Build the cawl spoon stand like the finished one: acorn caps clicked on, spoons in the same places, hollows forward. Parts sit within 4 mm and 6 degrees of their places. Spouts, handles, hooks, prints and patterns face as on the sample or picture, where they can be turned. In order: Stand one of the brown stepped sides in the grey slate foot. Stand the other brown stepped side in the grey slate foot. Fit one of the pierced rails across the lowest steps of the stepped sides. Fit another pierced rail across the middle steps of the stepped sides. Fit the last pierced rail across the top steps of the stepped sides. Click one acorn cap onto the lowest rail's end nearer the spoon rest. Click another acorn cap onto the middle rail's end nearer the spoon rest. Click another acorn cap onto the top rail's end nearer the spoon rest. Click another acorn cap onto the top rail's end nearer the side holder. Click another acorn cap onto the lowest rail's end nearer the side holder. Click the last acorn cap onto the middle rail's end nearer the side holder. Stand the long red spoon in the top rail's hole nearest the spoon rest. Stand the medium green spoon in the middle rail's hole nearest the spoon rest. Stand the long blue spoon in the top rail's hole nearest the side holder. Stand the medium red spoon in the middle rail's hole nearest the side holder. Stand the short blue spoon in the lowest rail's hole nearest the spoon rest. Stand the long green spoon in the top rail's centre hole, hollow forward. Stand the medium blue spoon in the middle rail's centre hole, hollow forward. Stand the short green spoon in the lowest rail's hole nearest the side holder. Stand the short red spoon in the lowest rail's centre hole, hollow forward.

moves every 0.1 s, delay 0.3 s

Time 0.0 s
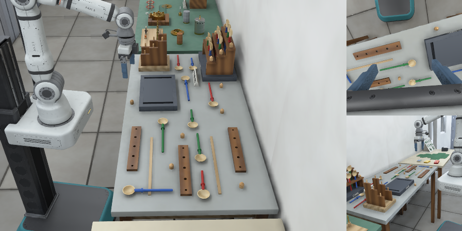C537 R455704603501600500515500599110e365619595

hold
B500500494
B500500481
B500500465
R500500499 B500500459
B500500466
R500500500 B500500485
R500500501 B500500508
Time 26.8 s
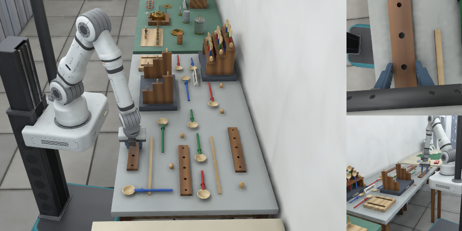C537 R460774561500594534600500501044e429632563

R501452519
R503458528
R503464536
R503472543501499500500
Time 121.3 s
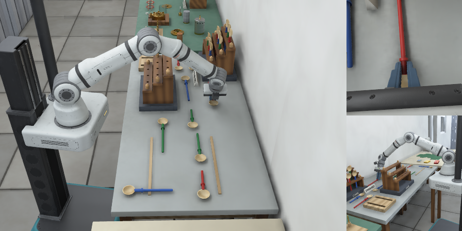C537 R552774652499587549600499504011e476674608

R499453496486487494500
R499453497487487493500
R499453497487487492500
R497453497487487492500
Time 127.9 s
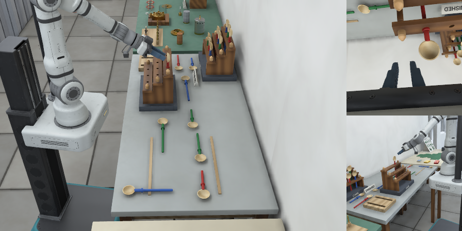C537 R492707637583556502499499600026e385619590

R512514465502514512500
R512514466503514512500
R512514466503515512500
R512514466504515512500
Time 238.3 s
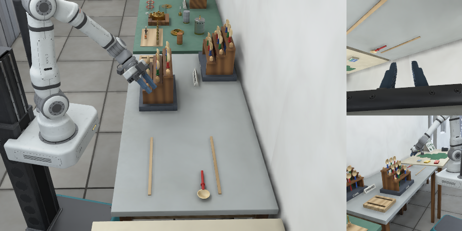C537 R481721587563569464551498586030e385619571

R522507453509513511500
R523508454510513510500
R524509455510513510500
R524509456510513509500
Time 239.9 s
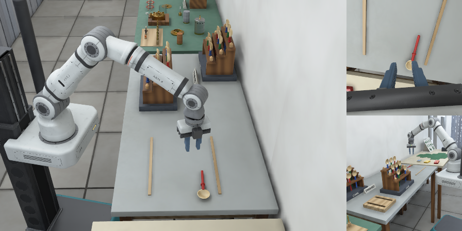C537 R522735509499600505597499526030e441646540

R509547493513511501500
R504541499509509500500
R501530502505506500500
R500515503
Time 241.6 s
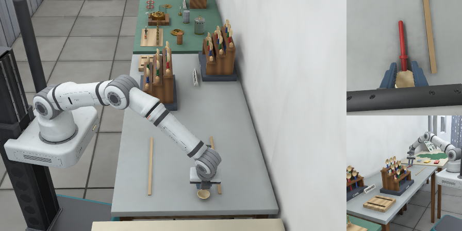C537 R531775502501594535600500498030e458679522

R500500500500500499470
R500500500
hold
hold
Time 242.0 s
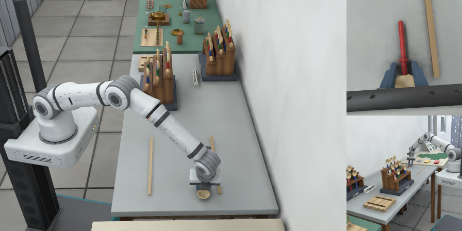C537 R531777503501594535600500498030e458679522

hold
hold
R499493500500499501500
R499482500499498502500
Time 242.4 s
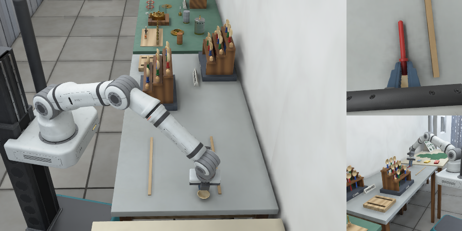C537 R531777503502594535600499498011e458679522

R495473509496496503500
R487470524492493506500
R481471536489491508500
R479474540488489508500
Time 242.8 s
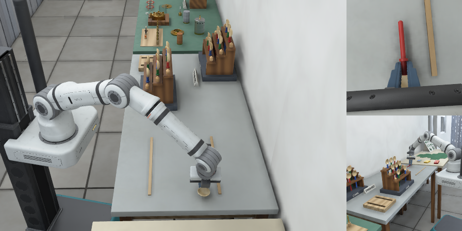C537 R531773503499594534600501500011e458678523

R479475541487489507500
R479475542487489506500
R479475542486489505500
R480476541486489504500
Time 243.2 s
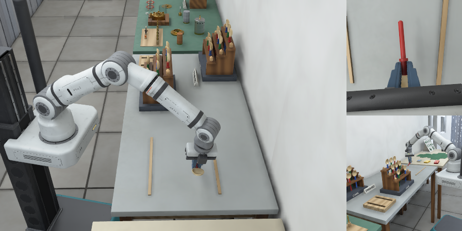C537 R523761518486597518598512513011e455663535

R481476541486489503500
R481476541487489501500
R482475541487489500500
R482475541487489499500
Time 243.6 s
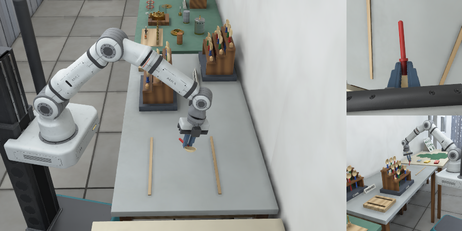C537 R515751537479598494594522525011e448649552

R483475542487488497500
R483475542487487496500
R483475542488487495500
R484476543489488495500
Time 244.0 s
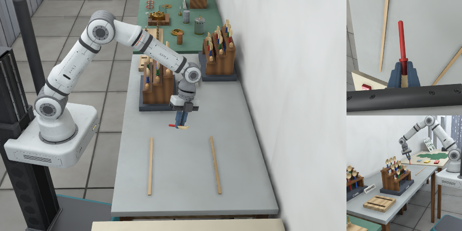C537 R506739557484594469589527537011e435637570

R484477543489487494500
R485478544490487493500
R485478544491486492500
R485478545492486491500
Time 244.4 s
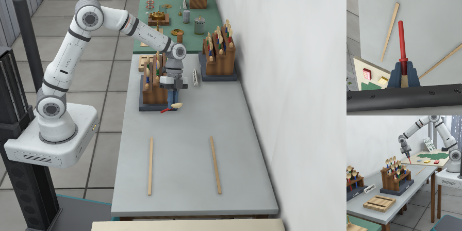C537 R500730573497588453584528547011e426632578

R485479545492486490500
R485480545493486490500
R486481546494485490500
R486481546496485490500
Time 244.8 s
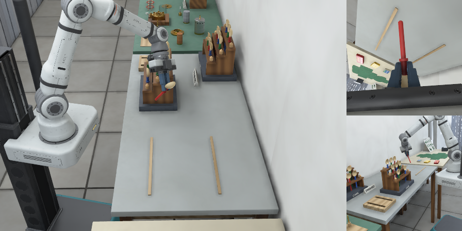C537 R494720593519580443576525560011e414628585

R486481546497485490500
R486481546497485490500
R487482546498484490500
R486482546499484490500
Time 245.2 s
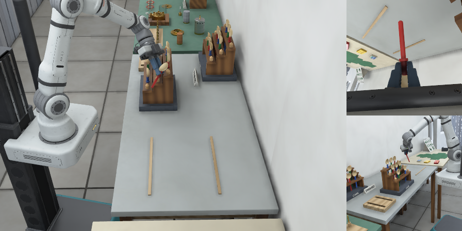C537 R486711615546569444563519576011e402625590

R486482546499484490500
R486482546500484491500
R486484547501483491500
R486485547502483491500
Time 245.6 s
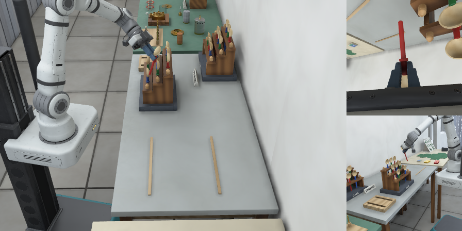C537 R481704633565561454548514586011e397624592

R486493546502483491500
R486505545503483492500
R488520538503483493500
R492533527504482493500
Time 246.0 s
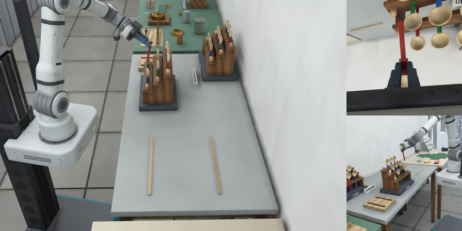C537 R475697653582551473527507596011e392624594

R496537515504485495500
R498532506502489497500
R500521502501494498500
R500510500
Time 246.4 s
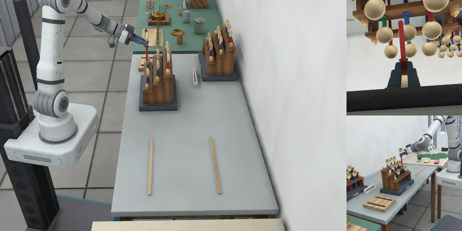C537 R470709668591541499501500600011e391626601

hold
hold
hold
R501508500
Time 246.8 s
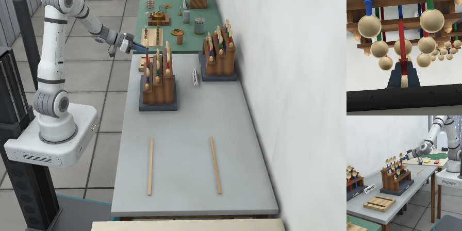C537 R470715669592540505495499600011e392627603

R501517500
R500521500500499499500
R500520500
R500516500
R500513500
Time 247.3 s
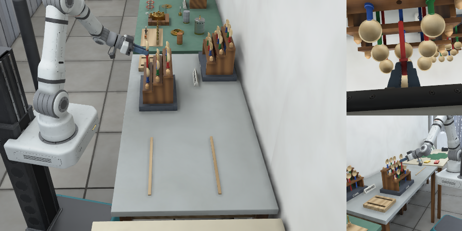C537 R470718669592540504496499600011e393628605

R500510500
R499512500
R500521500
R500530500
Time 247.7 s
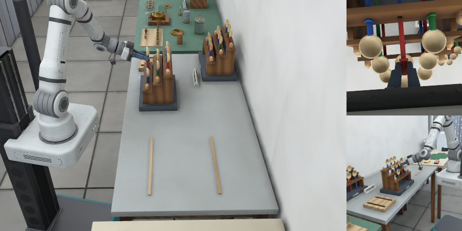C537 R470725669592539505495499600011e395631610

R500535500
R500534500
R500525500
R500514500
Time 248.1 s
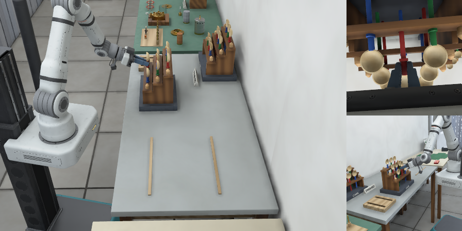C537 R470736669592539505495499600011e398636619

hold
R500501500
hold
hold
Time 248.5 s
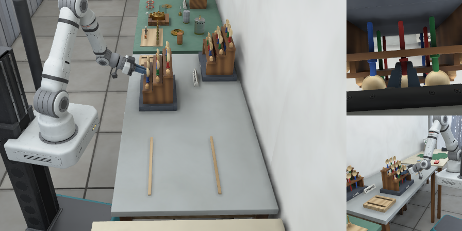C537 R470745669592539505495499600011e400640624

R500500500500500500512
hold
hold
hold
R498499500
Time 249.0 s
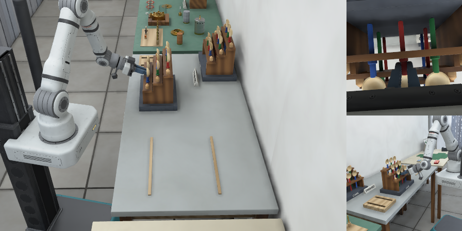C537 R470745669592539505495499600017e400641624

R488495499
R477489498
R465480497
R459473497
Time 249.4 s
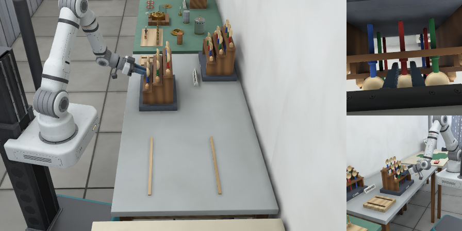C537 R468745669592539505495499600023e399640624

R461465498
R468461498500501500540
R477465498500501500540
R485473499500500500540
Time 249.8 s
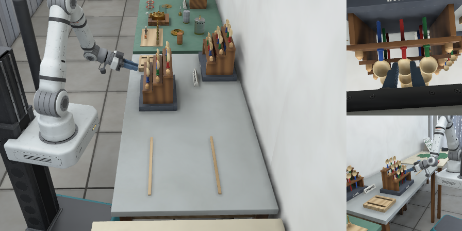C537 R454736668592539506494499600023e391635619

R493485500500500500540
R498495500500500500540
R500500501500500500533
hold
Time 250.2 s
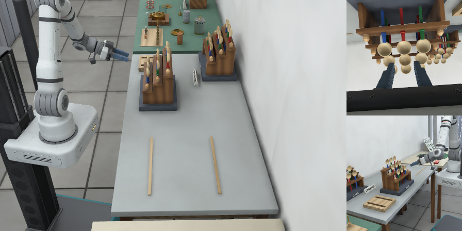C537 R445722667592539505495499600043e384628607

hold
hold
hold
hold
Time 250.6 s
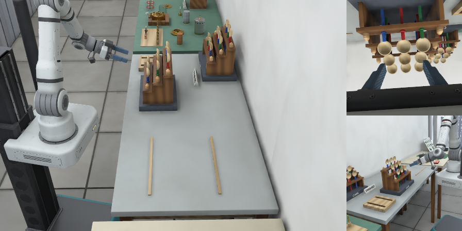C537 R445722667592539505495499600079e383627606

hold
hold
hold
hold
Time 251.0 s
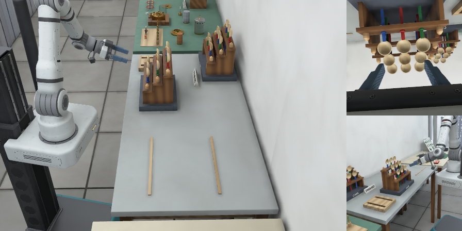C537 R445722667592539505495499600080e383627606

hold
hold
hold
hold
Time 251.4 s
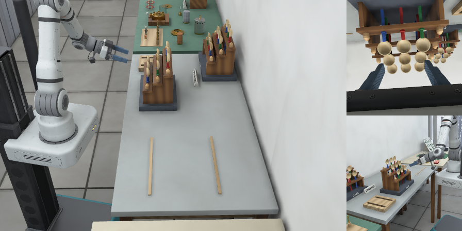C537 R445722667592539505495499600080e383627606

done
